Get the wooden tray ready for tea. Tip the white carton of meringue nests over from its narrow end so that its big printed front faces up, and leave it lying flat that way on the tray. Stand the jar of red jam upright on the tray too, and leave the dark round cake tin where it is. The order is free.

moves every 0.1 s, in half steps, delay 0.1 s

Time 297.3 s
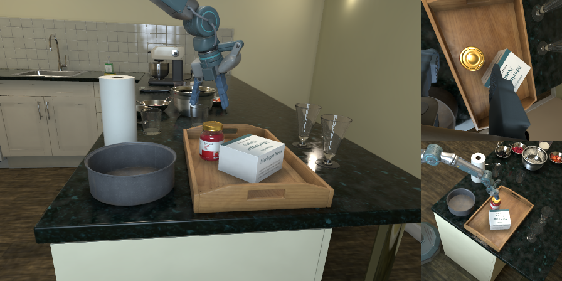C519 R510548468530592525590482460089e418455399

hold
hold
hold
hold
hold
hold
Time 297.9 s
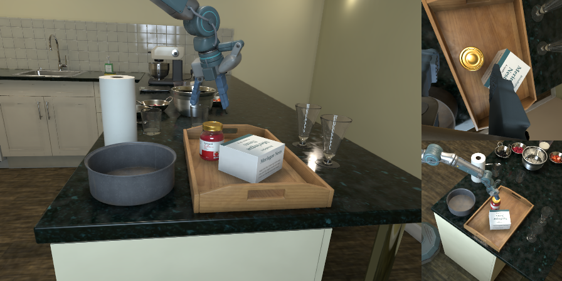C519 R510548468530592525590482460089e418455399

hold
hold
hold
hold
hold
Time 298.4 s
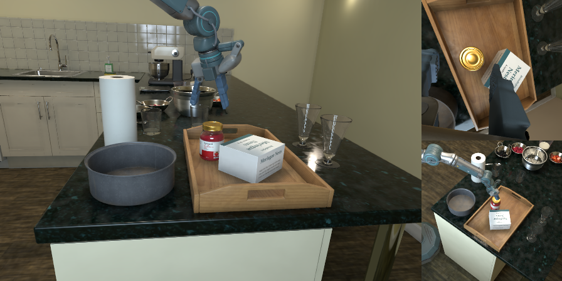C519 R510548468530592525590482460089e418455399

done
